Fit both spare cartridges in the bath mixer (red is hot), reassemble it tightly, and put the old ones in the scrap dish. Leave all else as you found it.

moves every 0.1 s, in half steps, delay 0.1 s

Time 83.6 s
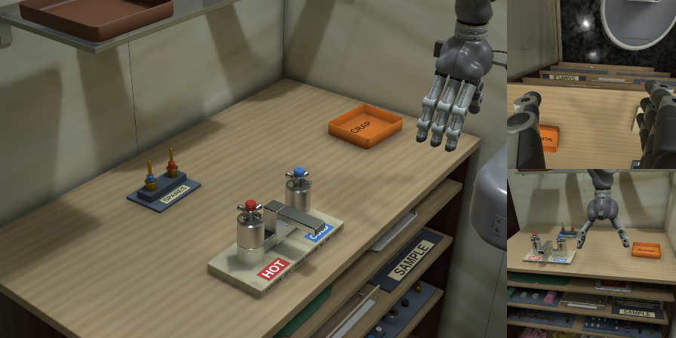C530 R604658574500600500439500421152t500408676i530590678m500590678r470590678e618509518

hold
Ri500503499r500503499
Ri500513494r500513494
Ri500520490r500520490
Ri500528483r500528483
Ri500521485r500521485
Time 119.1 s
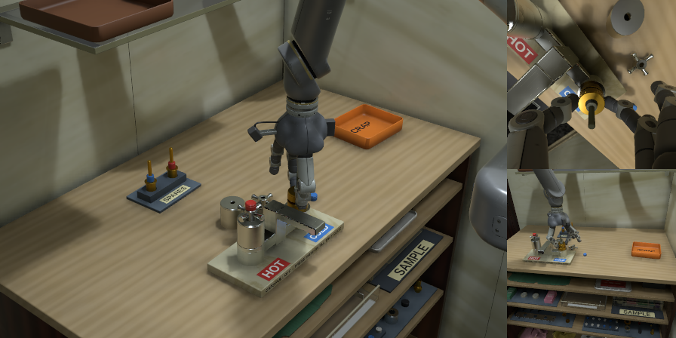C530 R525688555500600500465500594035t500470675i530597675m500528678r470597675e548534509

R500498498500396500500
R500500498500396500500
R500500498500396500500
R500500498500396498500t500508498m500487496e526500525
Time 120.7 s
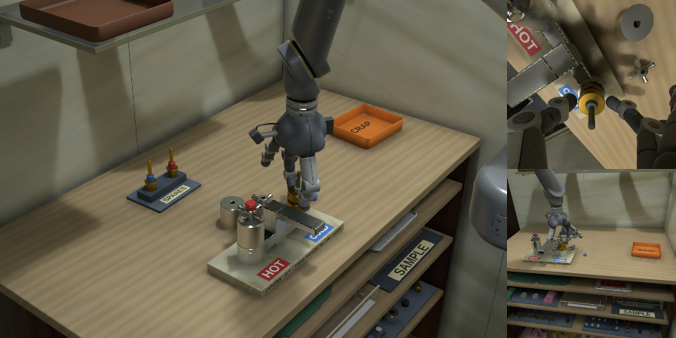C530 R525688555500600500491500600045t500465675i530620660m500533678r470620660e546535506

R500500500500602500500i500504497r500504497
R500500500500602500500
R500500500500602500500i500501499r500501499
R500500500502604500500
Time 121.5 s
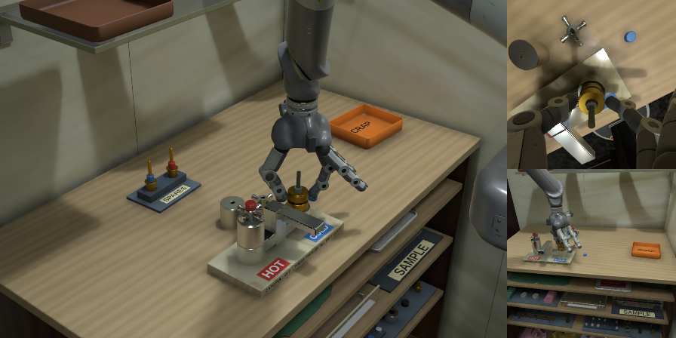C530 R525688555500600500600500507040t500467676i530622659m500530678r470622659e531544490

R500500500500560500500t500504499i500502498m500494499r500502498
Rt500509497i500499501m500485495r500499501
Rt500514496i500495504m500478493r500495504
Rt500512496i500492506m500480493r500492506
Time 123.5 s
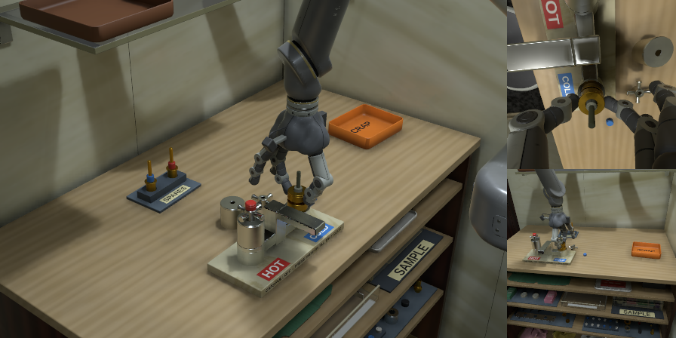C530 R525688555500600500424500565035t500470676i530595676m500528678r470595676e552534512

R500500498500398500500t500505499m500492498
R500500498500398500500t500502499m500497499
R500500500500410500500t500499500m500501500
R500500500500484500500t500498500m500502500
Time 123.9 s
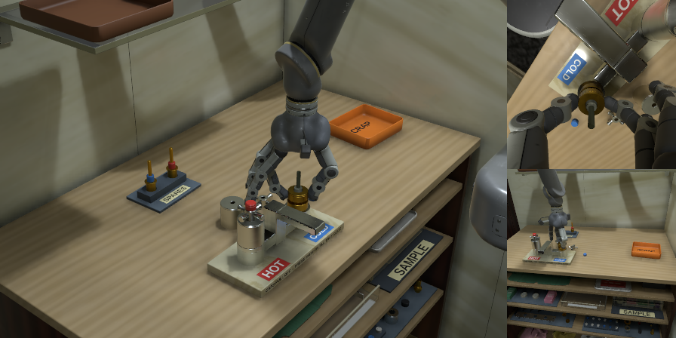C530 R525688555500600500400500493036t500469676i530595676m500528678r470595676e558533518

R500500500500564500500t500497500m500503500
R500500498500600500500t500496500m500503500
R500500500500606500500m500503500
R502500500500606500500i500510495r500510495
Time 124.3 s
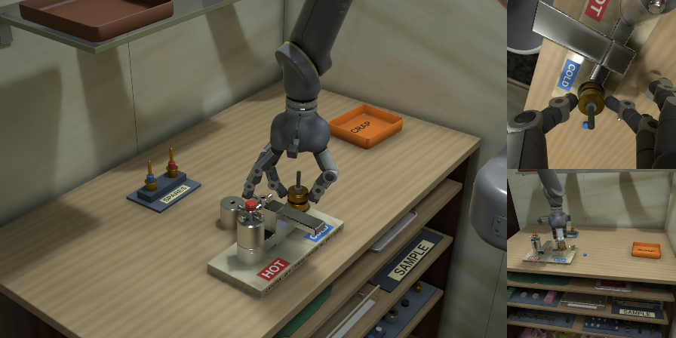C530 R525688554500600500407500536043t500466676i530595676m500532678r470595676e556533516

R500500500500604500500i500517491r500517491
R500500500500604500500i500517490r500517490
R500500500500604500500i500516489r500516489e464508463
R500500500500602500500i500513490r500513490
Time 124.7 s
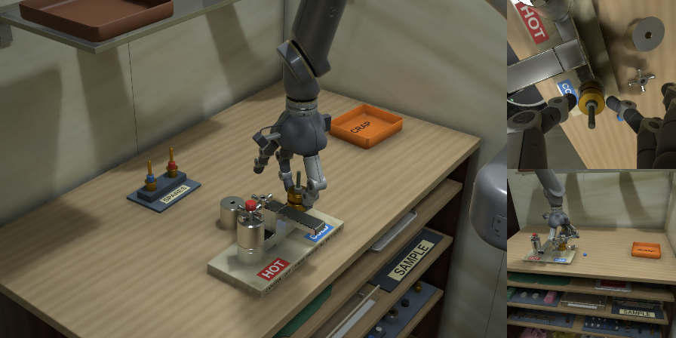C530 R525688555500600500462500592046t500464676i530612667m500533678r470611667e549534510

R500498498500602500500i500510492r500510493
R500498500500604500500i500506495r500506495
R500500500500604500500r500503497
R500502500502602500500i500502499
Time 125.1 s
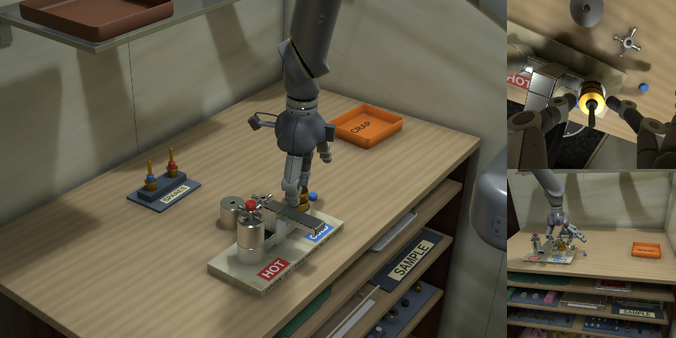C530 R525688555500600500540500592046t500464676i530623658m500533678r470623659e542537502

R500500500502602500500r500505496
R500500500500602500500r500505496
R500500500500602500500t500504500m500495500
R500502500500602500500t500505500
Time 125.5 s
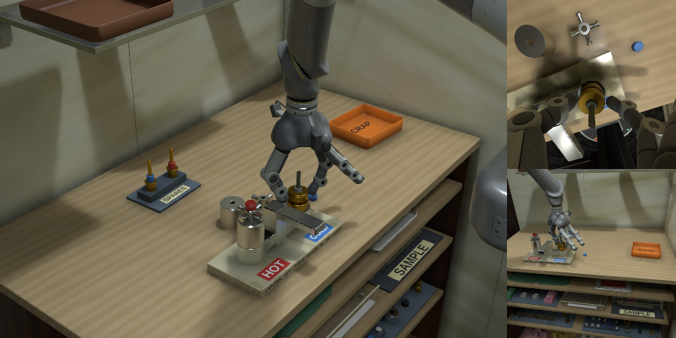C530 R525688555500600500593500536046t500464676i530625657m500533678r470623658e535541493

R500500500500596500500t500505500m500495500
R500500500500560500500t500504499m500494498
Rt500510497i500496503m500483495r500497503
Rt500517494i500492506m500474490r500493506
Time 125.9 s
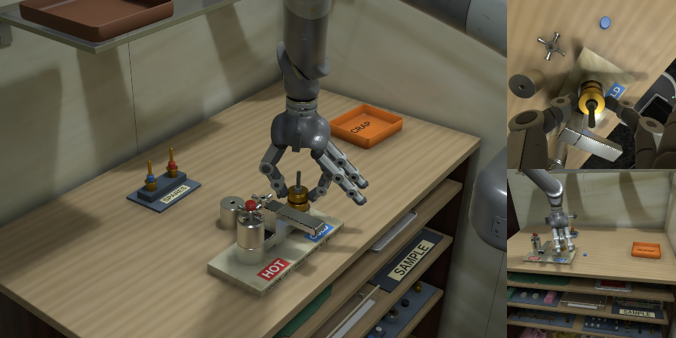C530 R525688555500600500598500480037t500469676i530625657m500529678r470624657e529547487

Rt500516495i500493506r500492506
R500498500502492500500i500492506m500476492r500492506
R500498500500456500500i500492506m500477493r500492506
R500498500500416500500t500514496i500492506m500478493r500492505
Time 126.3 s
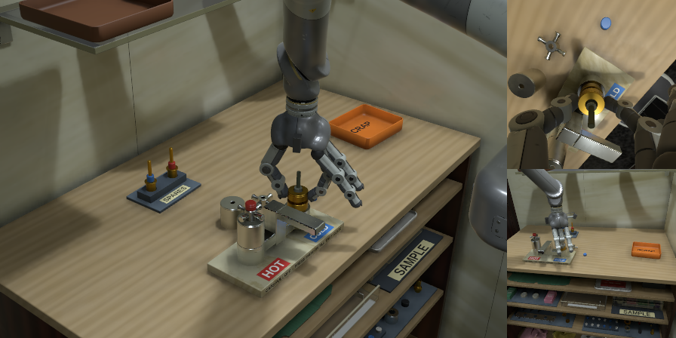C530 R525688554500600500600500495034t500470675i530613666m500527678r470614665e530546488

R500498500500398500500i500492505r500492505
R500498500500396500500t500512496i500492505m500480493r500492505
R500498500500396500500t500512497i500493504m500481494r500492505
R500498500500396500500t500511497i500493504r500492505
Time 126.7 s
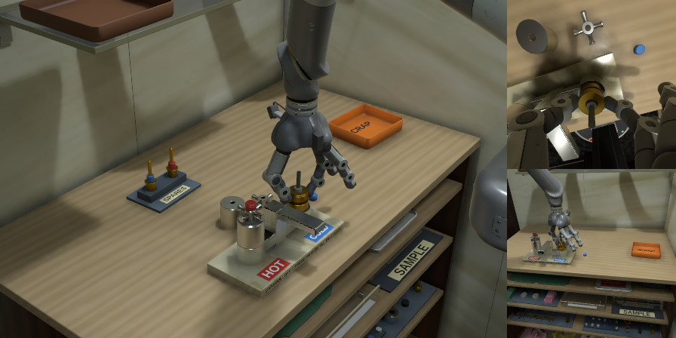C530 R525688555500600500581500559034t500470675i530605671m500528678r470605671e535541494

R500498500500396500500m500482494r500494503
R500498500500396500500i500496502
R500498500498396500500t500511497i500497501r500498501
R500498500498398500500m500483494r500497501
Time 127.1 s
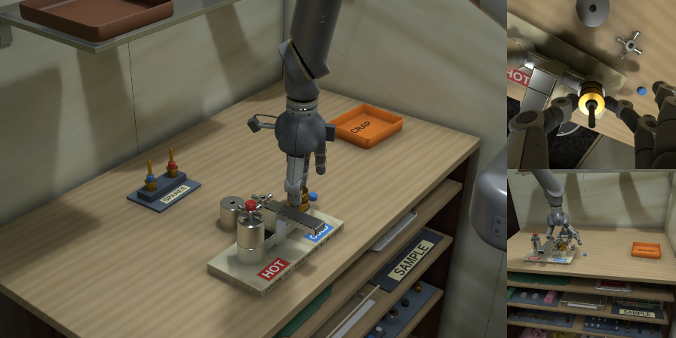C530 R525688555500600500504500600035t500470675i530599675m500528678r470598675e545536505

R500498500500398500500i500497501m500483495
R500498498500396500500t500510497i500497501
R500498498500396500500r500499500
R500500500500398500500m500483495e526496527
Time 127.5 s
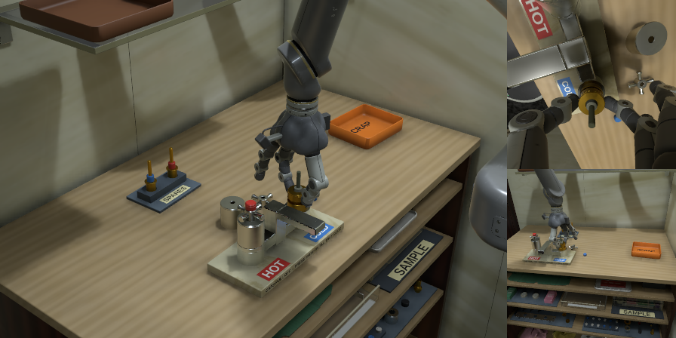C530 R525688555500600500438500579035t500470675i530596676m500528678r470595676e550534510

R500500498500398500500
R500500498500396498500t500507498m500488496
R500498498498396498500t500502499m500496499
R500498498498412500500t500499500m500501500
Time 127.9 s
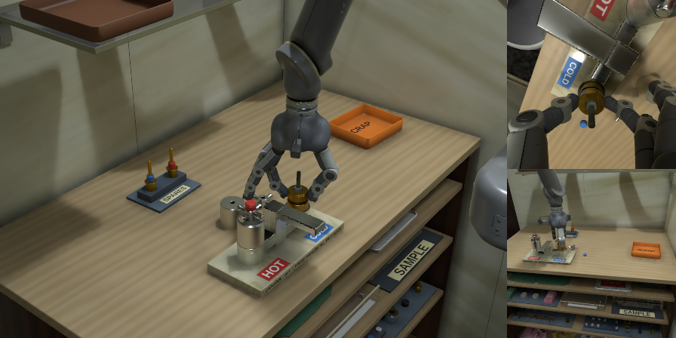C530 R525688555500600500401500511035t500469675i530595676m500528678r470595676e556533516

R500500498500486500500t500498500m500502500
R502498500500564500500t500497500m500503500
R500498500500600500500t500497500m500503500
R500500500500606500500i500502499m500503500r500502499
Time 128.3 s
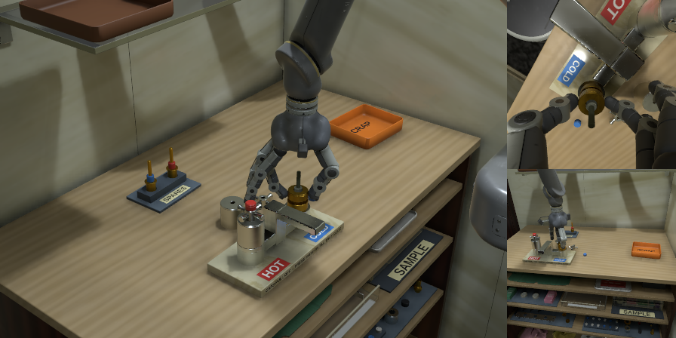C530 R525687555500600500402500517041t500467675i530595676m500531678r470595676e558533518

R500500500500604500500i500512494r500512494
R500498500500604500500i500520489r500520489
R500498500500604500500t500499500i500520488r500520488
R502500500500604500500i500516489r500517488
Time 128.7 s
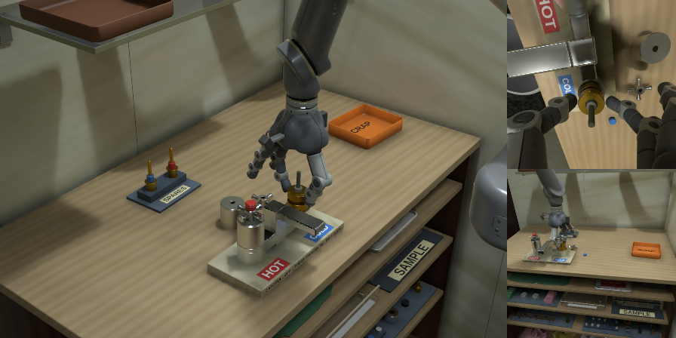C530 R525687555500600500444500583044t500465675i530610669m500533678r470609669e551533511

R502500500500602500500i500511492r500511492
R500500500500602500500i500507494r500507494e460514459
R500498500500604500500
R498498498502604500500r500502498
